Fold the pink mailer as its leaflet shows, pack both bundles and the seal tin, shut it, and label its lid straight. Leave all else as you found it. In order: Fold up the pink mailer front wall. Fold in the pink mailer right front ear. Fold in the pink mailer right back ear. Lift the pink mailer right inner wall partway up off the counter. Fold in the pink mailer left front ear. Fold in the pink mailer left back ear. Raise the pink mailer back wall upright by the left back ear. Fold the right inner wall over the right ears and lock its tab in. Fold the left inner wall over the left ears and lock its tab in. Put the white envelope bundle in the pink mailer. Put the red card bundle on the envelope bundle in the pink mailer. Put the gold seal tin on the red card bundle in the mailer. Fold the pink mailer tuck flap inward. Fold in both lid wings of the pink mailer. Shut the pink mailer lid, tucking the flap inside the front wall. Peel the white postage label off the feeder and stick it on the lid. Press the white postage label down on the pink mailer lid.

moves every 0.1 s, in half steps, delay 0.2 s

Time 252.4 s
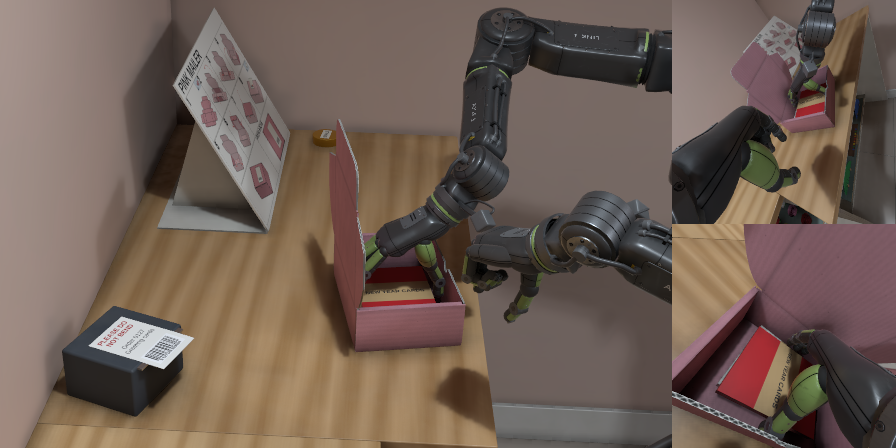C529 R530713583493600499401493487096t515482619i521614620m504612620r487614618l473608600e575637657 L556677523487598517559521422026t515482625i515425625m506457574r490460566l479461559e639650458

R505478503496500522500t500502501i500497501m501500500
R505472503497500518500t500507502i500495502m500497501e501488504
R502470501500500513500t500509503i500494503m500496502
R501480502500500506500i500496502
R502492501t500492497i500505498m500501500
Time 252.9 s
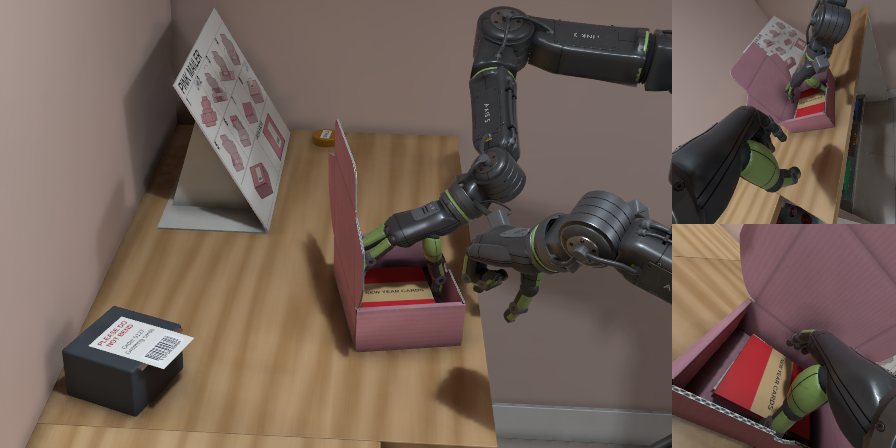C529 R530708583477597497404477487096t515485620i521611621m504615620r487615618l472611598e575636658 L556676523487598517559521422026t515482625i515425625m506457574r490460566l479461559e639650458

Rm500502500
Rt500491497i500505498
R501494502t500500501i500496502m500496502r500493503l500493505
R501464502t500508505i500489506m500488505r500486504l500486509
R501428504t500510505i500489505m500488504r500487503
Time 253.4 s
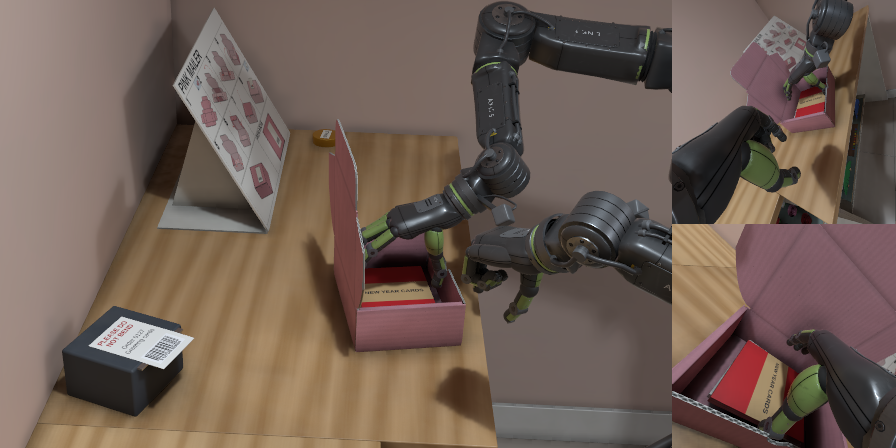C529 R530705583474597497404474487096t515482619i521613620m504614621r487615618l472611598e575635658 L556677523487598517559521422026t515482625i515425625m506457574r490460566l479461559e639650458

R511414522t500510503i500490503m500490502r500490501l500492504e515444527
R520418544t500510502i500492501m500488501r500495500l500498501e523442547
R515440575503500497500t500507500m500495500r500495500l500499501e530460570
R505464597507502496500t500505500i500496500m500495500r500495500e535474579
R498482589507502496500t500504500i500496500m500497500l500497501e533482565
